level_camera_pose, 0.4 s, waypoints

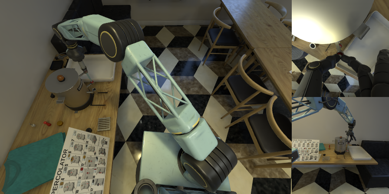R -443 681 642, -5 100 -2, -53 -1 85, 1, tips 0 -13 175, 30 118 163, 0 11 177, -30 125 157. Base. Camera 925, 0 86 51, 100 0 0
R389670410495600498447499585001t500500500i500500500m500500500r500500500 B500500500

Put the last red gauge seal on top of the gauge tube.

R391670412496600498447499585000t500503499i500501499m500493497r500495505
